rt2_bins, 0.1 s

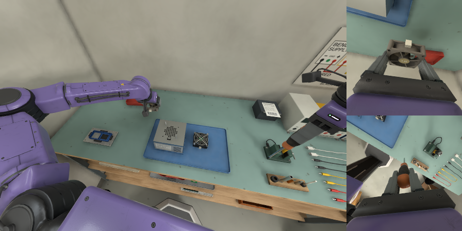R 399 -275 342, 0 0 -100, 74 -67 0, 29. L 572 275 154, 49 7 -87, -15 99 0, 79. Base. Head 16 50. Camera 124 21 642, 62 18 -77, 28 -96 0

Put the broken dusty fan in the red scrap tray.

0 128 128 128 128 128 128 205 140 142 126 128 127 131 67 128 128 128 128 128
